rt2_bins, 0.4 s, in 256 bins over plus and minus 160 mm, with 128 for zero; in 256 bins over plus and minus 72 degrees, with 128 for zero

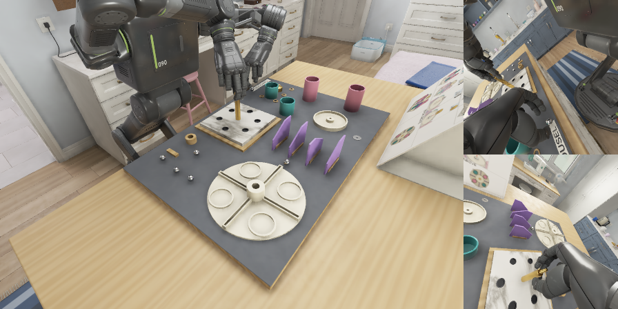R 414 1 1004, 0 0 -100, 83 -56 0, 17, tips 15 31 124, 24 63 126, 7 63 125, -10 40 65, -22 39 58. L 315 205 935, 0 0 -100, 0 100 0, 30, tips 15 -24 124, 24 -70 125, 6 -69 125, -10 -40 66, -21 -39 60. Base. Camera 841 -497 1341, -51 55 -66, 76 65 -5

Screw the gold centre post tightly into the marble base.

0 128 126 128 128 128 215 210 128 128 128 128 128 128 128 127 128 128 128 129 128 128 128 128 128 128 128 128 128 176 128 128 128 128 128 128 128 128 128 128 128 128 128 128 128 128 128 128
